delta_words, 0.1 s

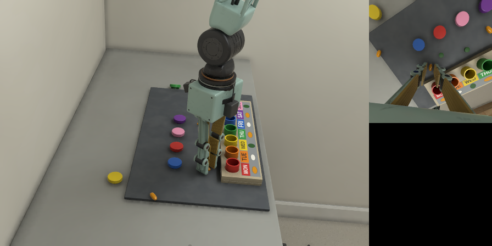R 110 729 959, 0 100 0, 64 0 76, 25. Base. Camera 766, 4 54 84, 100 -7 0

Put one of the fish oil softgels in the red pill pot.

R right 0 tipaway 0 close 17 B500500500
